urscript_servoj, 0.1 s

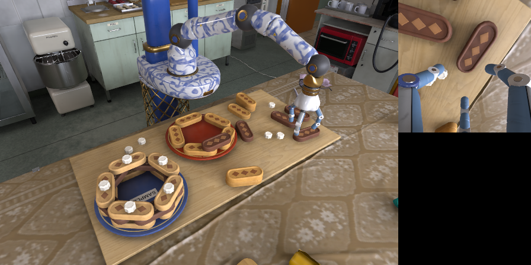R joints -26 64 -24 53 23 66 14, 663 167 86, 1 -1 -100, 99 -15 2, 86, tips 0 -51 147, 44 25 147, -44 26 147. Torso joints 512. Base. Camera 1100 -638 706, -64 45 -62, 58 81 -1
servoj([-0.4564, 1.1087, -0.4209, 0.9321, 0.3995, 1.1557, 0.2484])
rq_move(101)
set_thumb([0.000, -0.051, 0.147])
set_index([0.044, 0.025, 0.147])
set_middle([-0.044, 0.026, 0.147])
set_torso([0.512])
set_base([0.000, 0.000, 0.0000])

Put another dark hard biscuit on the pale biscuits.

servoj([-0.4577, 1.2403, -0.4128, 0.6953, 0.4014, 1.2367, 0.3444])
rq_move(100)
set_index([0.044, 0.026, 0.147])
